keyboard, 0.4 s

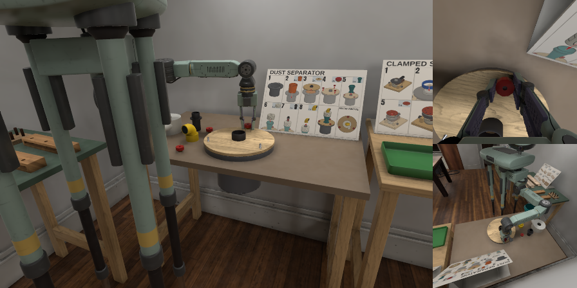R 124 386 1101, 1 100 0, 99 -1 -16, 31. Base. Camera 437, -2 40 92, 100 5 0

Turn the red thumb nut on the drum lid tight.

> e48 x30
